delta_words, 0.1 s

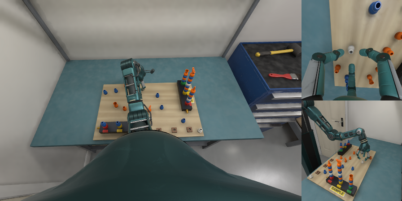R -80 670 513, 0 100 -1, -36 -1 -93, 46, tips 0 -31 152, 28 16 153, -27 15 152. Base. Camera 749, 0 86 51, 100 0 0

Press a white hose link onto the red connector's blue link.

R right 2 down 12 away 6 tipaway 0 open 1t500500500i500500500m500500500 B500500500
